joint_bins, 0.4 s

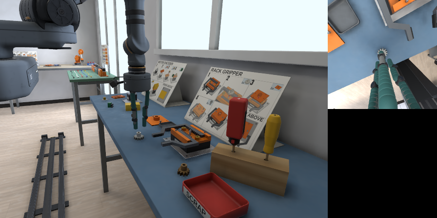R joints -2 -22 48 130 1 2 8, 473 121 914, 1 0 -100, 26 -97 0, 31. Torso joints 898. Base. Camera 229 -595 1199, 43 86 -29, 90 -44 2

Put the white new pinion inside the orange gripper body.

129 128 150 121 131 111 142 62 128 128 128 128
